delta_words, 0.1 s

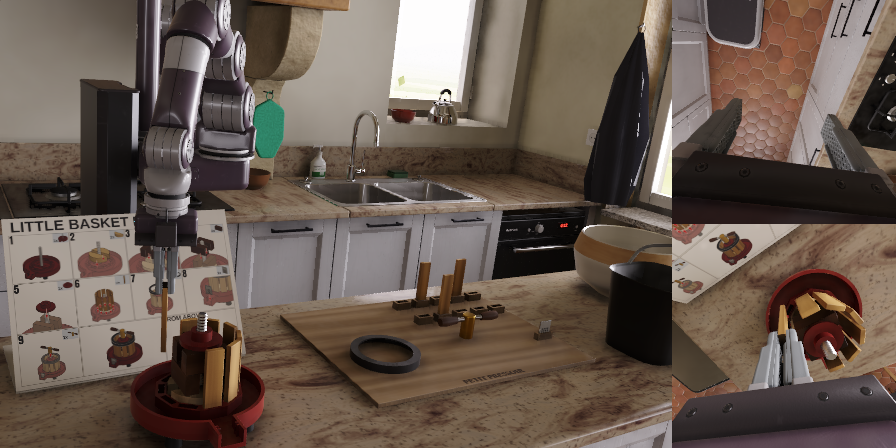R -240 407 1051, 1 100 1, 98 -1 22, 8. L -411 268 2072, 0 100 0, -50 0 86, 94. Base. Camera 623, 2 26 97, 100 -10 0

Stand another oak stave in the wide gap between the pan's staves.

R right 4 down 22 near 42 tipnear 1 close 8 L right 1 tipaway 0 B500500500
